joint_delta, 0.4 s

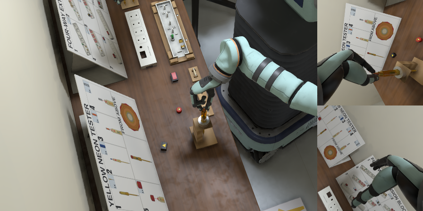R joints 122 74 -87 109 -119 89 -143, 518 -180 1167, 0 0 -100, 100 0 0, 81, tips 13 -10 103, 18 89 104, 3 90 105. L joints 85 63 -67 120 81 -100 74, 525 173 1010, 19 40 -90, -90 44 1, 0, tips 13 -30 105, 14 -47 105, 5 -37 60. Torso joints 232. Base. Camera 922 689 2380, -19 -39 -90, -82 56 -7

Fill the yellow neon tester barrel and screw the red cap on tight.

L495499499500492503500500t500499500i500501500m500500500 B500500500
